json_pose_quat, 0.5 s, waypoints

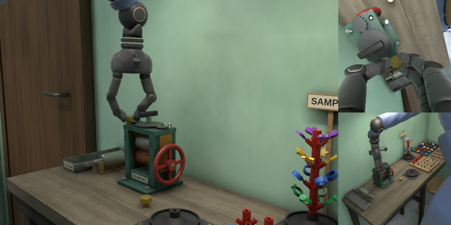R 667 46 1014, -4 3 -100, -93 37 5, 13, tips 0 -19 175, 15 17 177, -15 17 177. Camera 223 -845 1172, 53 83 -15, 84 -54 -1
{"arm": {"position": [0.667, 0.046, 1.014], "rotation": [0.008, 0.559, -0.829, -0.027], "gripper": 0.013, "thumb": [0.000, -0.019, 0.175], "index": [0.015, 0.017, 0.177], "middle": [-0.015, 0.017, 0.177]}}

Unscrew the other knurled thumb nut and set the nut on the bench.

{"arm": {"position": [0.666, 0.050, 1.015], "rotation": [0.016, 0.853, -0.522, -0.015], "gripper": 0.000, "thumb": [0.000, 0.012, 0.159], "index": [0.015, -0.006, 0.166], "middle": [-0.015, -0.006, 0.167]}}
